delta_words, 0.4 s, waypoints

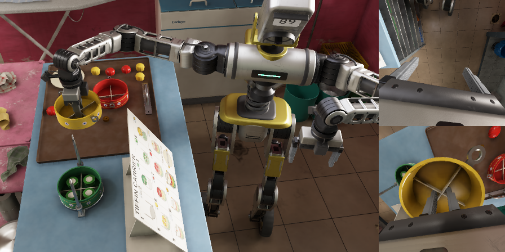R -350 938 953, 0 100 0, -6 0 100, 24. L 396 924 741, 0 100 0, 99 0 -11, 110. Base. Camera 1189, 2 73 69, 100 -3 0

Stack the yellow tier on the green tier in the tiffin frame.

R left 4 down 4 near 121 cw 29 close 10 L right 0 B500500500
